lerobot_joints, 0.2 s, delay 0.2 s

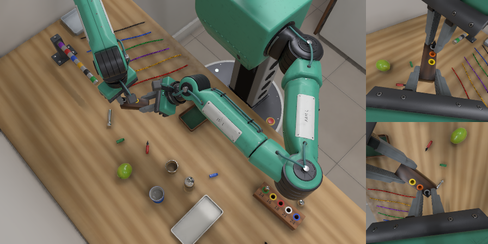R joints 114 21 -100 95 -67 88 -23, 560 -34 1022, -1 -1 -100, 100 7 -1, 18. L joints 99 41 -92 131 58 -56 -122, 518 17 999, 53 -55 -64, -71 -70 1, 31. Torso joints 532. Camera 755 493 2051, -25 -30 -92, -76 65 -1
{"right_j1.pos": 114.1, "right_j2.pos": 21.2, "right_j3.pos": -100.4, "right_j4.pos": 94.6, "right_j5.pos": -67.4, "right_j6.pos": 87.6, "right_j7.pos": -23.2, "right_grip.pos": 16, "left_j1.pos": 99.0, "left_j2.pos": 41.5, "left_j3.pos": -91.6, "left_j4.pos": 131.1, "left_j5.pos": 57.8, "left_j6.pos": -55.7, "left_j7.pos": -122.5, "left_grip.pos": 28, "t1.pos": 531.7}

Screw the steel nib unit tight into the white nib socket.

{"right_j1.pos": 113.1, "right_j2.pos": 21.3, "right_j3.pos": -99.0, "right_j4.pos": 94.6, "right_j5.pos": -68.4, "right_j6.pos": 88.7, "right_j7.pos": -33.2, "right_grip.pos": 16, "left_j1.pos": 99.0, "left_j2.pos": 41.5, "left_j3.pos": -91.6, "left_j4.pos": 131.2, "left_j5.pos": 57.8, "left_j6.pos": -55.7, "left_j7.pos": -122.4, "left_grip.pos": 0, "t1.pos": 531.7}
